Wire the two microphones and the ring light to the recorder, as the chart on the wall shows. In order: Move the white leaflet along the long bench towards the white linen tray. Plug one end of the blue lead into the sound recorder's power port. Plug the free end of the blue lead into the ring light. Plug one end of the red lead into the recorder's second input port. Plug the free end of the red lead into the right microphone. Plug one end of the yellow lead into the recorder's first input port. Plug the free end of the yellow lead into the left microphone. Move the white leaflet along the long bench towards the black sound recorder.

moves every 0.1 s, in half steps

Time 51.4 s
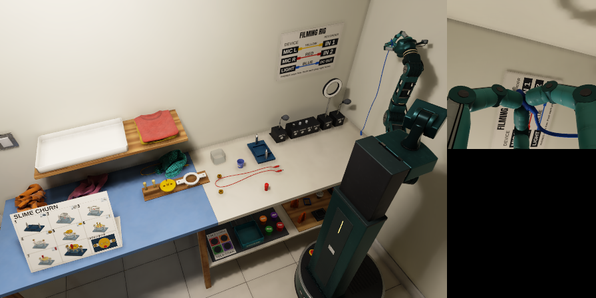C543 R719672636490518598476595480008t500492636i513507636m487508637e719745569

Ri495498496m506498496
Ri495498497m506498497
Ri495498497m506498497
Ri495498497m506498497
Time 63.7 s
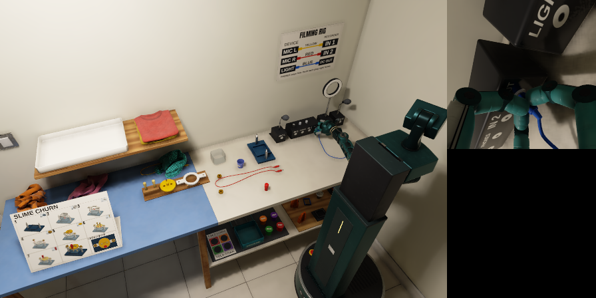C543 R659837665461560570509578438003t500500629i513507637m487508638e691813549

Rt500496508i476491476m524490476
Rt500495508i477491477m524490476
Rt500495509i477491477m524490476
Rt500494509i476491476m524491475
Rt500496506i481492483m519492483
R498496504t500499502i492497495m508497495
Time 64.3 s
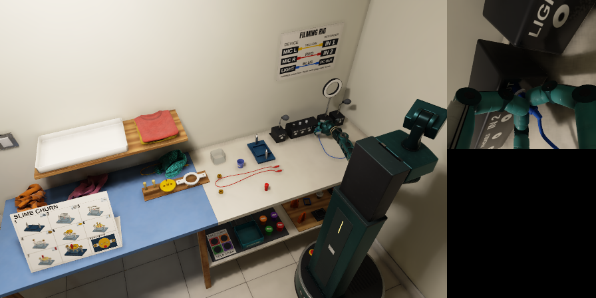C543 R659837665461560570509578438003t500500629i512507637m487508638e691813549

R500496500t500499500i501500500m499500500
Rt500498500
R502498499t500497500i502501500m498501500
R501498489497500500500t500496501i503502500m497502500
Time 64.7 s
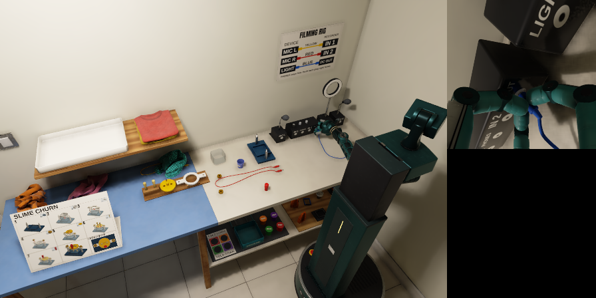C543 R659836664461560570509578438006t500498629i514508637m486508638e691814548

R507500479492500496500t500491503i505503500m496503500
R509502475489500496500t500489505i502501500m498501500
R511502479490500497500t500489505m501500499
R507502487493500498500t500492504i498499500
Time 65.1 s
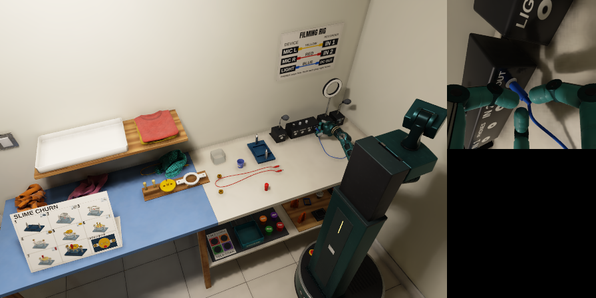C543 R661837660463565566511574433018t500487634i516509637m484509637e692817545

R503500495t500495503
hold
Rm501499499
R500500500
R498504504
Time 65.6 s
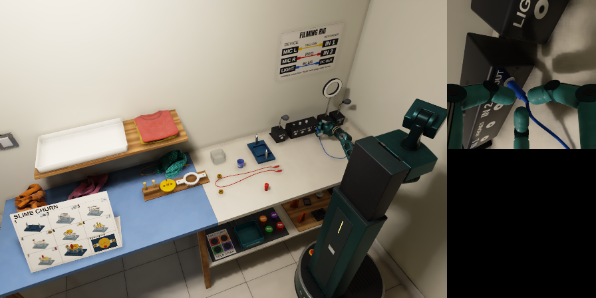C543 R661837659463566565511573433018t500483636i515509637m484509637e692817544

R498508507m501499499
hold
hold
hold
Rt500505500i495497499m504498500
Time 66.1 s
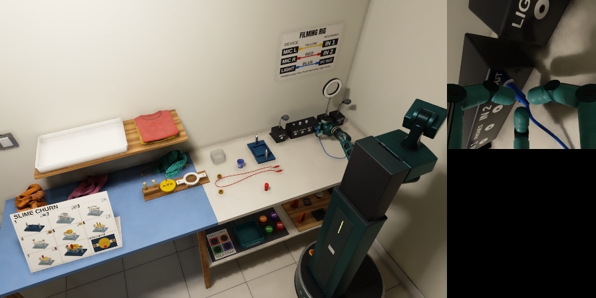C543 R661838660463566565511573433018t500483636i515509637m485509636e692817545

Ri495497500
hold
R501500502t500504500i496498500m504498500
Rt500504500i498499500m504498500
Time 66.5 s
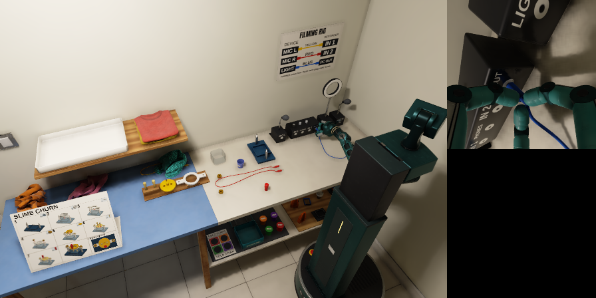C543 R661838660463566565511573433008t500488636i510506637m488507636e692817545

Rt500504500i500500499m504498500
Rt500499500m505497500
Ri500500499m505497499
Rm505497499
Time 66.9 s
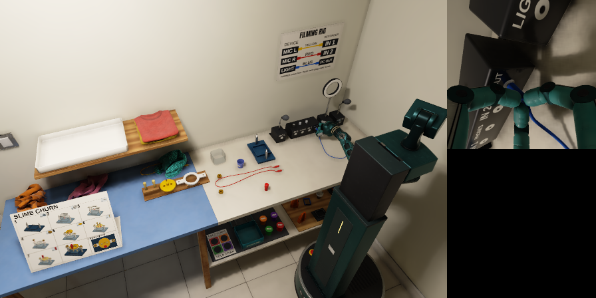C543 R661838660463566565511573433006t500489636i511506636m490506638e692817545

Rt500502499i498499499m503498498
Rt500505497i494497496m506496495
Rt500508495i490494493m510494491
Rt500507495i489494491m511494490
Ri489494492
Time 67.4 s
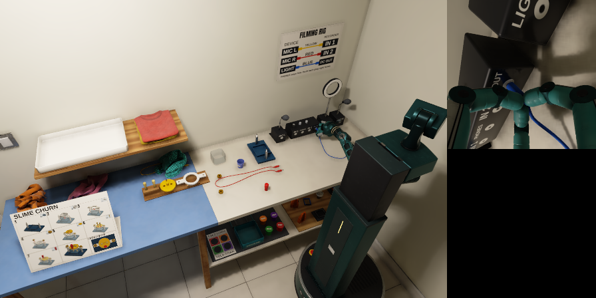C543 R661838660463566565511573433003t500493634i510506636m491505637e692817545

Rt500504498m511493491
R500496503
R500494503
hold
R499496506i489494492
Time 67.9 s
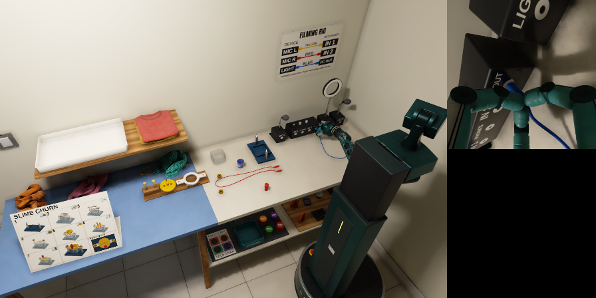C543 R661837660463566565512573433002t500495634i510506636m491505637e692816545

R498496507
R496496508
R496496511
R495496514
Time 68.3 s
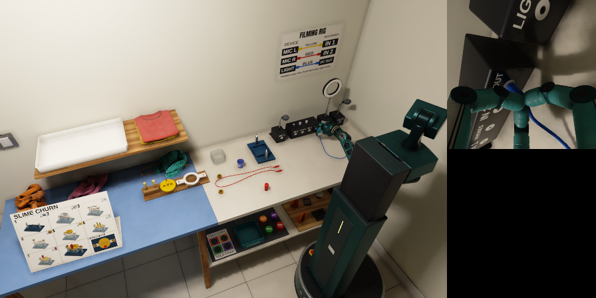C543 R661837661463566565512573432002t500495633i510506636m491505636e692816546

R495496514
R494496515
R494496518
hold
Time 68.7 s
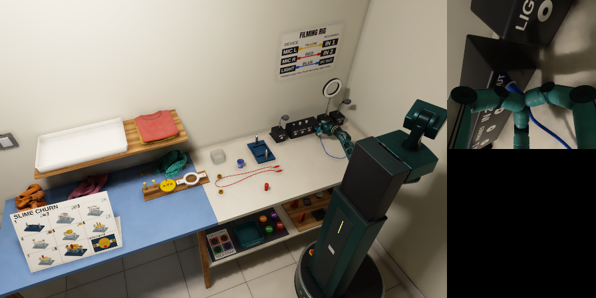C543 R660837661463566565512573432002t500495633i510506636m490506636e692815547

hold
hold
R498498507t500502499i490495493m511494493
R500498500t500496501i496498496m504498497
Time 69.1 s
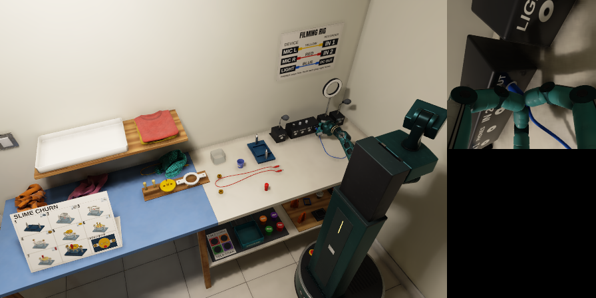C543 R660837661463566565512573433002t500495633i510506637m490506636e692815547

R500496500504502502500t500489503i503502499m497502500
R502494499508502504500t500487504i506503500m494504501
R502490496t500489503i506504500m493504500
R504488492504500502500t500495501m494504501
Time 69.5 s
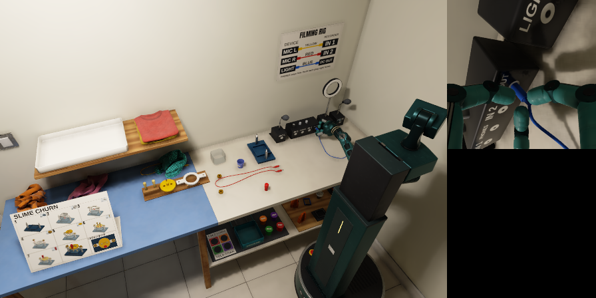C543 R661835661463563568510576436019t500482637i515509636m485509636e692817545

R505482491i502501500
R509478488m499500501
R512466483m501499500
R515460480
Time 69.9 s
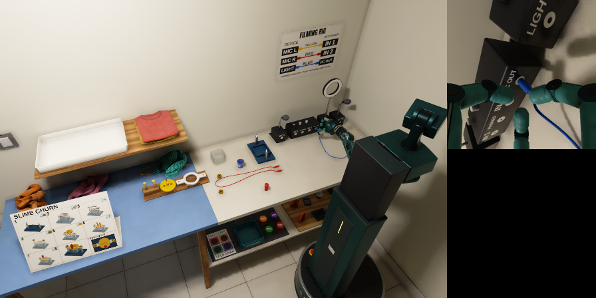C543 R663829658463562569509576436021t500481637i516509636m483510637e693819543

R510472487
hold
R500500500
hold
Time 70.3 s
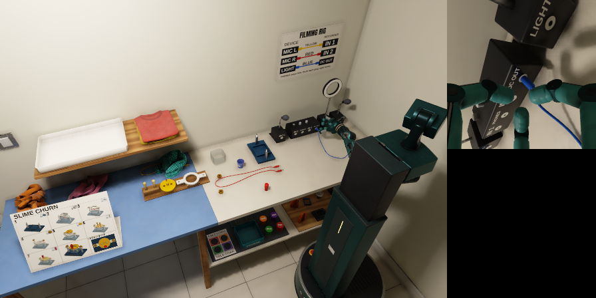C543 R664827657463562569509576436021t500481637i516509636m484509637e694820542

R503500500503502500500
R518500501508504501500
R537500502514508502500
R558506503518518501500
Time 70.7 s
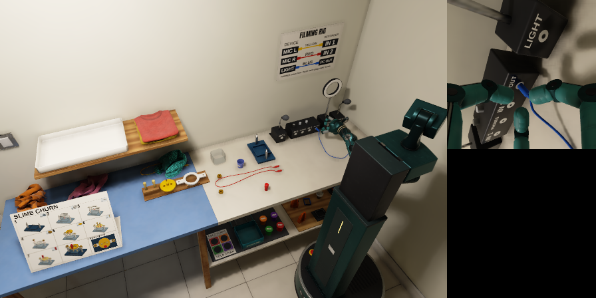C543 R670827657466556575506581442021t500481637i516509636m484509637e695822540

R569510504524528499500
R564514504523534497500
R552516502518534496500
R542514502513530495500
